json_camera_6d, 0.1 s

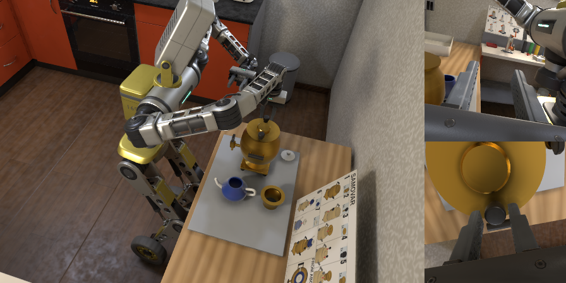R 217 -102 1415, -4 69 73, -96 -23 16, 31. L 96 -232 1494, -36 58 -73, -93 -30 22, 40. Base. Camera 1202, 5 -68 -73
{"right": {"position": [0.217, -0.102, 1.415], "rotation": [-0.282, 0.690, -0.667, -0.959, -0.233, 0.164], "gripper": 0.031}, "left": {"position": [0.096, -0.232, 1.494], "rotation": [0.093, -0.760, -0.644, -0.928, -0.300, 0.220], "gripper": 0.040}, "base": [0.000, 0.000, 0.000]}

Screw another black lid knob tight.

{"right": {"position": [0.217, -0.102, 1.415], "rotation": [0.201, 0.719, -0.665, -0.979, 0.119, -0.168], "gripper": 0.031}, "left": {"position": [0.096, -0.232, 1.494], "rotation": [0.093, -0.759, -0.644, -0.928, -0.300, 0.220], "gripper": 0.040}, "base": [0.000, 0.000, 0.000]}
